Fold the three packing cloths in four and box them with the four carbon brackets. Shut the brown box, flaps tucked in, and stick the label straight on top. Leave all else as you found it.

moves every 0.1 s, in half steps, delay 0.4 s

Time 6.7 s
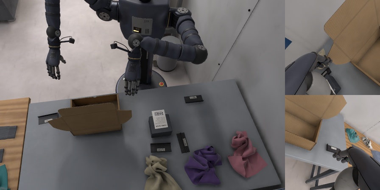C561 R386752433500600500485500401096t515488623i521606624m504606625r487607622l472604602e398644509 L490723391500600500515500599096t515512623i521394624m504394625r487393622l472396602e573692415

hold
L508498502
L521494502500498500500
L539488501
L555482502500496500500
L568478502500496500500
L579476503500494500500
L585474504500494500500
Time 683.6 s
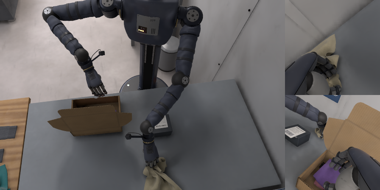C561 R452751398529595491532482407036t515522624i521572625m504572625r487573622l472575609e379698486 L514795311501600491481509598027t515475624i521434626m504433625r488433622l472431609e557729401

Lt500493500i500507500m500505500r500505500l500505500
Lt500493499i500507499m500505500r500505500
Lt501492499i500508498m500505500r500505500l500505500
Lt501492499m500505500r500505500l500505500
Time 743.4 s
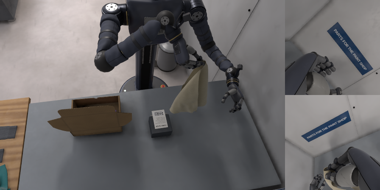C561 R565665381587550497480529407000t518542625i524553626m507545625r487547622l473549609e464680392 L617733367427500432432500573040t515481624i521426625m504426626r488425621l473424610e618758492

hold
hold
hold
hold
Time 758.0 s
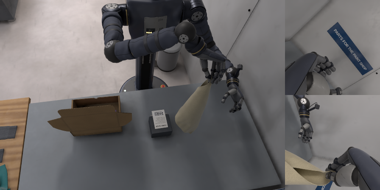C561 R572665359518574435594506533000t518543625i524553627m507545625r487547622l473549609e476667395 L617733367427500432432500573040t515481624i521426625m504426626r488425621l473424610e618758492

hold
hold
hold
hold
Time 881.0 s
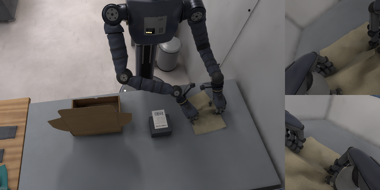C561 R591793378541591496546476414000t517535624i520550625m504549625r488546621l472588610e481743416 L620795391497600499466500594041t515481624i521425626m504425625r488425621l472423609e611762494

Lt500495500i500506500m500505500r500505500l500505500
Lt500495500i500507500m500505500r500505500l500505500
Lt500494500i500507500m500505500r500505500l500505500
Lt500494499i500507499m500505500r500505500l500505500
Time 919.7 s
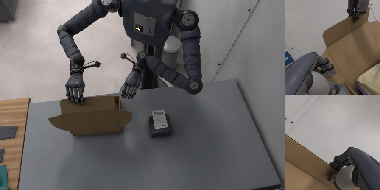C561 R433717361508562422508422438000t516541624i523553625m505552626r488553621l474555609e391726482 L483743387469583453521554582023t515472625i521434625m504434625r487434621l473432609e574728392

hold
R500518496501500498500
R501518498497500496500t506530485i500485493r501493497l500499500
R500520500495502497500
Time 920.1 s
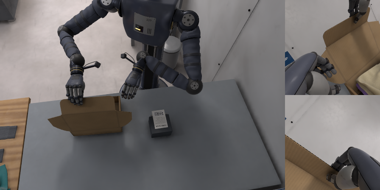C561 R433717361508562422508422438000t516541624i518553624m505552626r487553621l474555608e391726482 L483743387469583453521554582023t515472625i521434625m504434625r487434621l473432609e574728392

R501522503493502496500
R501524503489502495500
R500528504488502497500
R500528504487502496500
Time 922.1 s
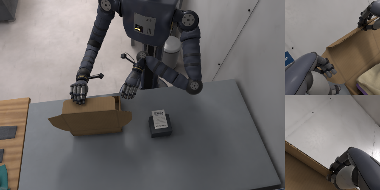C561 R433728366511519403503402481000t515540624i519553625m503553626r487552620l473556608e426762493 L483743387469583453521554582023t515472625i521434625m504434625r487434621l473432609e574728392

R500524491500502496500
R499522493502500496500t506530485m503484490r501495498
hold
hold
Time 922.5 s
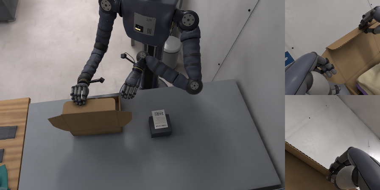C561 R433730366511509401502400492000t515540624i519553625m502553626r487552621l473556608e437765491 L483743387469583453521554582023t515472625i521434625m504434625r487434621l473432609e574728392

hold
R499502497500500500500
hold
hold
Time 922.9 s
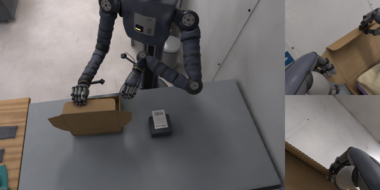C561 R433730366511506401502400494000t515541624i519553625m502554626r487552621l473556608e440766490 L483743387469583453521554582023t515472625i521434625m504434625r487434621l473432609e574728392

hold
Rt504530485r501496498
R500500500500500500500
hold
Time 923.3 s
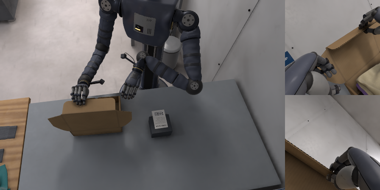C561 R433730366511505401503400496000t515541624i519553625m502553625r487552621l473556608e440766489 L483743387469583453521554582023t515472625i521434625m504434625r487434621l473432609e574728392

hold
hold
Rt504526488i501488494m503488493r501497499
Rt501511496i501495498m501494497r500499500
Rt500499500i500501500m499500500r500501500
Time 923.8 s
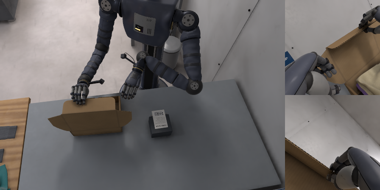C561 R433729366512504401504400496000t515541624i519553625m502552625r488552620l473556608e439765490 L483743387469583453521554582023t515472625i521434625m504434625r487434621l473432609e574728392

R502506496t499498500i499502500m496502500r500502500l500502500
Rt499497500i499503500m499503500r500503500l500504500
Rt500496500i499503500m499503499r500504500l500505500
Rt500490500i500510500m500512500r500507500l499511501
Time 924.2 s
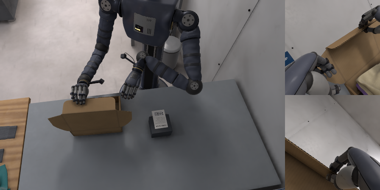C561 R432729366512504401504400496000t516540624i520553625m505553625r488552621l473556608e439765490 L483743387469583453521554582023t515472625i521434625m504434625r487434621l473432609e574728392

Rt500483500i501515500m500518499r499520500l499516501
Rt500477500i502523499m500528498r500525500l500521501
Rt500474500i502532498m502524499r500530498l499522499
Rt500476500i503538495m502520501r501525498l499522496
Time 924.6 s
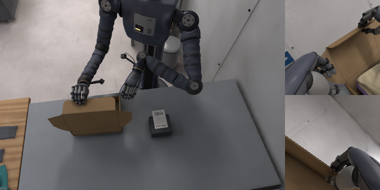C561 R433729366512504401504400496007t515536625i519558625m502558625r488557621l473561608e439766490 L483743387469583453521554582023t515472625i521434625m504434625r487434621l473432609e574728392

Ri501519499m501511501r500514500l500514496
Ri500501501l501508497
Ri499490503m500502500r500499501l502504498
Rr500499501
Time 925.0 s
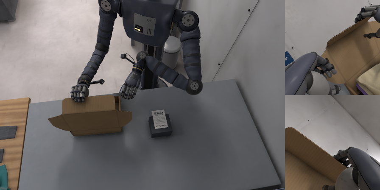C561 R433730366511505401503400496064t515509625i521590624m503588624r487588621l471587609e439766490 L483743387469583453521554582023t515472625i521434625m504434625r487434621l473432609e574728392

Ri500495501l500501500
Rl500498501
Ri500496501
Rl500498501
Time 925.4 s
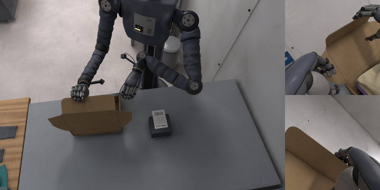C561 R433729366511505401503400496085t515498625i521599625m504596625r488597621l473599605e439766490 L483743387469583453521554582023t515472625i521434625m504434625r487434621l473432609e574728392

hold
hold
hold
R499508502504500500500 L504500495501502503500t500508500i500493500m500492500r500492500l500492500
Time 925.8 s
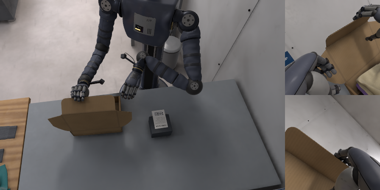C561 R433729366511505401503400496083t515498625i521596625m504596625r488597622l473598606e439766490 L483743387469583453521554582023t515472625i521434625m504434625r487434621l473432609e574728392

R497510505509500500500 L512500490504504506500t500512500i500488500m500488500r500489500l500489500
R497500516516502499500 L522500482506506510500i500490500r500489500l500490500
R497486530521502499500 L531502477506508514500
R497480543524500501500 L537500474502506514500
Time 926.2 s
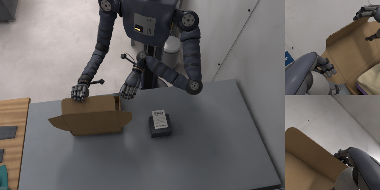C561 R433730366511505401503400495083t515498625i521596625m504596625r488597622l473597606e439766490 L483743387469583453521554582024t515472625i521434625m504434625r487434621l473431609e574728392

R498486550526500502500 L542500474496504513500
R498500555526500502500 L541502475488498510500e561484516
R502512555524502501500 L537502478486494506500
R506516543521506497500i500501500 L528500483489494504500
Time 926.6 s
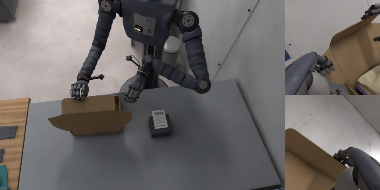C561 R432729370511518402502402483083t515498625i521595626m504596625r488597622l473597606e433765496 L488744383460582458520553583046t515484625i521423625m504422625r487422621l472420609e585727393

R507518530520512492500 L520502487492496503500
R509518522517516488500 L516502490494496504500
R511518519516518486500 L513502491495496502500
R512516517516518486500 L512500493495498502500
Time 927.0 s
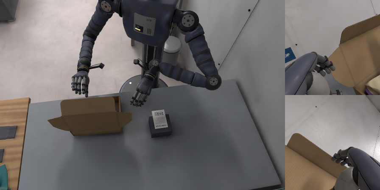C561 R432730380510534406503406466082t515498625i521594626m504596625r488597622l473597606e418757509 L495743378456576452516559579047t515484625i521423625m504422625r487422621l472420609e598724396

R512518517516518486500 L512500493495498502500
R511522519516520486500 L512500493496498503500
R513524520516520486500e541520507 L512500493496496503500
R513522520516520486500 L512500493495496502500
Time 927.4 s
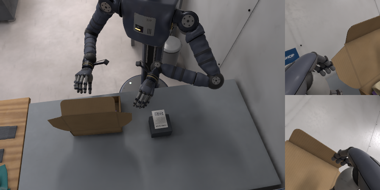C561 R434735386503547412489412453083t515498625i521595626m504596625r488597622l473597606e419758515 L499743375456572447512564576047t515484625i521423625m504422625r487422621l472420609e601724398

R514522518516518486500 L510502494495498502500
R512520517513516486500 L510502494496498503500
R509518513512514490500 L510500494497498501500
R508512511511512492500 L509500495497498501500
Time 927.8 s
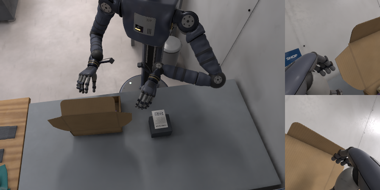C561 R436740391496557418473420446083t515498625i521595626m504596625r488597622l473597606e427761517 L502743373456570443509566574047t515484625i521423625m504422625r487422621l472420609e604724400

R505508507507508495500
R503506504504504497500 L501500498
R499502502
hold
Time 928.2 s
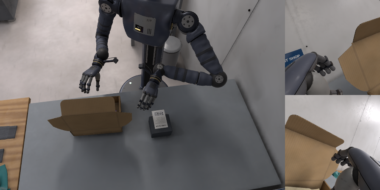C561 R438744394493564424460428443083t515498625i521595626m504596625r488597622l473597606e436765517 L504744372456568441508568573047t515484625i521423625m504422625r487422621l472420609e606724401

hold
hold
Le501516512
Le506534525
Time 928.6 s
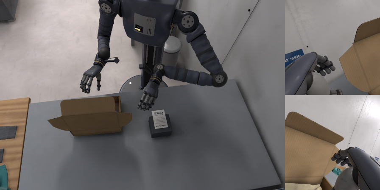C561 R438745395492567426456431442083t515498625i521595626m504596625r488597622l473597606e440766516 L504743372456567441507569572047t515484625i521423625m504422625r487422621l472420609e606723401

Le507544535
Le505546540
Le504546542
Le501546543
Le499546544
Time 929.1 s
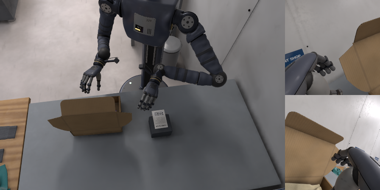C561 R438745395492567426456431442083t515498625i521595626m504596625r488597622l473597606e439766516 L504743371456567441507568573047t515484625i521423625m504422625r487422621l472420609e607727404

Le495546547
L499500502e492544547
Le495528533
hold
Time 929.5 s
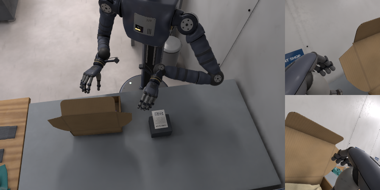C561 R438745395492567426456431442083t515498625i521595626m504596625r488597622l473597606e439766516 L504743372456568441507568573047t515484625i521423625m504422625r487422621l472420609e608736412

hold
hold
B500500498
B498500492
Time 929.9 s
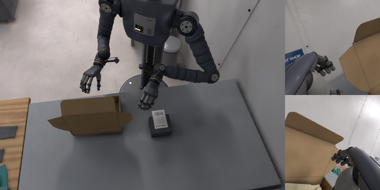C561 R438745395492567426456431442083t515498625i521595626m504596625r488597622l473597606e439766516 L504743372456567441507568573047t515484625i521423625m504422625r487422621l472420609e607745421

B496500483
B495500474
B493500465
B491500457
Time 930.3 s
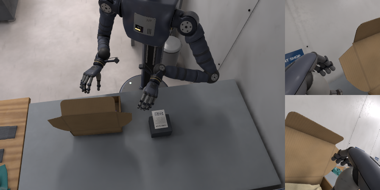C561 R438745395492567426456431442083t515498625i521595626m504596625r488597622l473597606e439766517 L504744372456567441507569572047t515484625i521423625m504422625r487422621l472420609e607745421

R499500502 B490500450
L499500502 B488501443
B487501436
R498500504 B486501431
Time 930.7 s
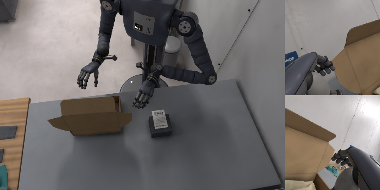C561 R433745401487567427453431445083t515498625i521595626m504596625r488597622l473597606e442766524 L498743374453567443511569572047t515484625i521423625m504422625r487422621l472420609e602745417

L499498502 B485501427
B483501422
B483501419
R502498501500502500500 B483501417
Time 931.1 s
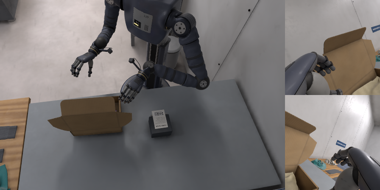C561 R419745423475567430444431454083t515498625i521595626m504596625r488597622l473597606e449766541 L478744385443567453524569569047t515484625i521423625m504422625r487422621l472420609e589745409

B483501416
B482502415
L500500500 B483502416
B483501419
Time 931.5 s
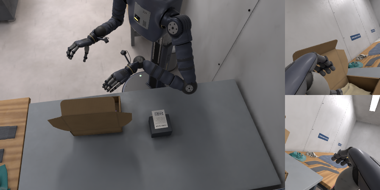C561 R408745454459567438435431468083t515498625i521595626m504596625r488597622l473597606e463766562 L456743403434567467539569562047t515484625i521423625m504422625r487422621l472420609e570745402

B484501423
B484501425
B485501429
B486501435
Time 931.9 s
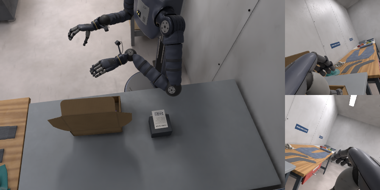C561 R403745490445567450429431486083t515498625i521595626m504596625r488597622l473597606e484766580 L437743429428567484553569550047t515484625i521423625m504422625r487422621l472420609e547745399

B488501441
L501500498 B490501448
R499500497 B491501456
B492501464
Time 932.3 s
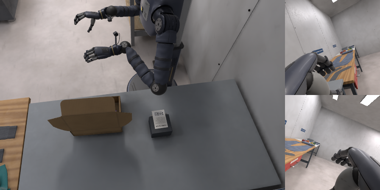C561 R407745522435567463428431502083t515498625i521595626m504596625r488597622l473597606e506766592 L427743455426567500563569537047t515484625i521423625m504422625r487422621l472420609e528745401

L501500498 B494501473
R501500498 B496501481
R499500497500498500500 L499500497 B498500490
hold
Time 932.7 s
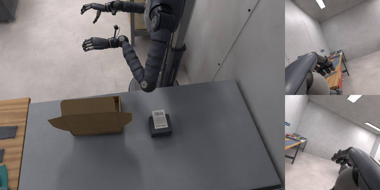C561 R414745543430567474429431513083t515498625i521595626m504596625r488597622l473597606e523766597 L423743474427567512568569527047t515484625i521423625m504422625r487422621l472420609e514745405

hold
hold
R500500500
hold
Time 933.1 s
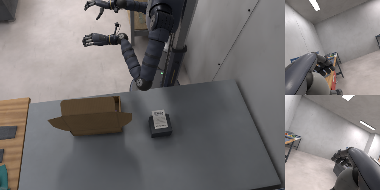C561 R418745551429567478430431517083t515498625i521595626m504596625r488597622l473597606e530766598 L423743481428567517569569522047t515484625i521423625m504422625r487422621l472420609e509745407

hold
hold
B502500500
B508500500
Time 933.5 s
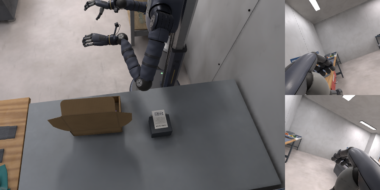C561 R418745551429567478430431517083t515498625i521595626m504596625r488597622l473597606e529766598 L422743481428567517569569523047t515484625i521423625m504422625r487422621l472420609e509745407

B516500500
B525500499
B534500498
B542500497
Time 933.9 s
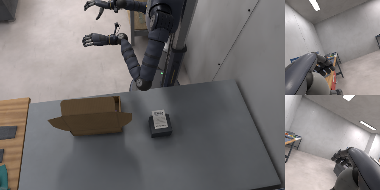C561 R417745551429567478430431517083t515498625i521595626m504596625r488597622l473597606e529766598 L422743481428567517569569523047t515484625i521423625m504422625r487422621l472420609e509745407

B549500497
B555500498
B560500498
B565500498
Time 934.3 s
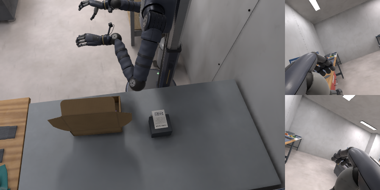C561 R408745550429567478430431517083t515498625i521595626m504596625r488597622l473597606e519766598 L413743480428567516569569523047t515484625i521423625m504422625r487422621l472420609e499745406

B569500498
B571500499
B571500499
B571500499
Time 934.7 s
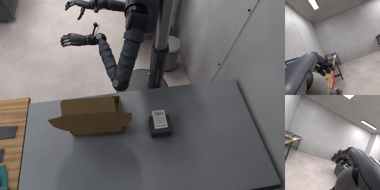C561 R382745550429567478430431517083t515498625i521595626m504596625r488597622l473597606e497766597 L386743480428567517569569522047t515484625i521423625m504422625r487422621l472420609e476745406

B571500499
B568500499
B565500498
B560500498
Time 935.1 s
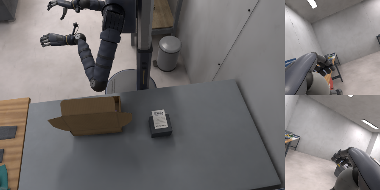C561 R351745549429567478430431517083t515498625i521595626m504596625r488597622l473597606e467766596 L356744480428567517569569522047t515484625i521423625m504422625r487422621l472420609e446745405

B555500499
B548500500
B541500499
B534500499
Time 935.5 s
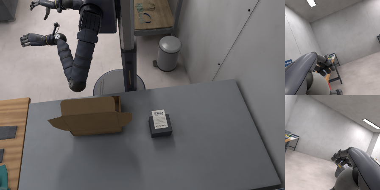C561 R323746549429567479430431518083t515498625i521595626m504596625r488597622l473597606e438766595 L327744479428567517570568522047t515484625i521423625m504422625r487422621l472420609e416745404

B526500500
B517500500
hold
B501500503
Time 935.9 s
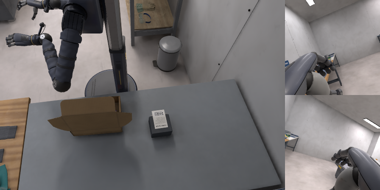C561 R303746549429567479430431518083t515498625i521595626m504596625r488597622l473597606e418766595 L307744479428567518570568522047t515484625i521423625m504422625r487422621l472420609e395745403

B500500509
B500500517
B500500523
B500500529
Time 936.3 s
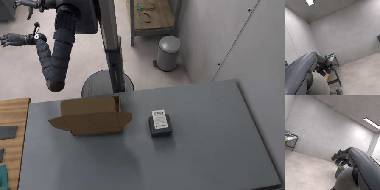C561 R297746549429567479430431518083t515498625i521595626m504596625r488597622l473597606e410766595 L300744479428568518570568521047t515484625i521423625m504422625r487422621l472420609e386745403

R501500498 L501500498 B500500535
B499500542
B500500547
R501500498 B500500553
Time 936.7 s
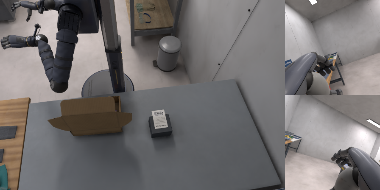C561 R296745542430567476429431515083t515498625i521595626m504596625r488597622l473597606e407766594 L303744473427567514568569525047t515484625i521423625m504422625r487422621l472420609e391745402

L499500497 B500500558
R498500499 B500500563
B500500567
R501498498 B500500571
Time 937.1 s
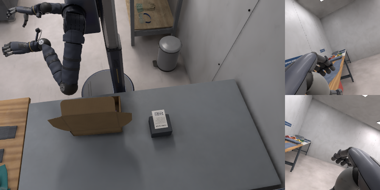C561 R294745526433567467428431505083t515498625i521595626m504596625r488597622l473597606e398766591 L310743458426567505565569533047t515484625i521423625m504422625r487422621l472420609e405745399

B500500575
B500500578
B499500581
B499500583
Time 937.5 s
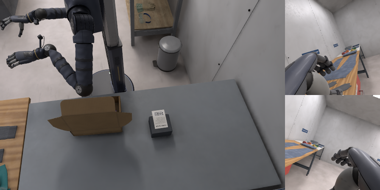C561 R294745500441567455428431492083t515498625i521595626m504596625r488597622l473597606e384766584 L322743436427567491557569545047t515484625i521423625m504422625r487422621l472420609e426744397

B500500585
L502500501 B500500586
B500500587
B500500587
